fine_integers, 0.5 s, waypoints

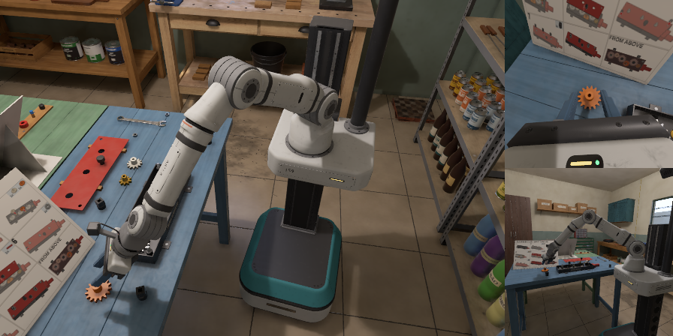R 685 -428 85, 31 -60 -74, -88 -47 1, 43. Base. Camera 1042 67 898, -70 -19 -68, -27 96 1
68542,-42754,8518,22451,-13475,8704,4317,0,0,0

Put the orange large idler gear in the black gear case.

69441,-44461,2975,22449,-13479,8706,4317,18,0,0
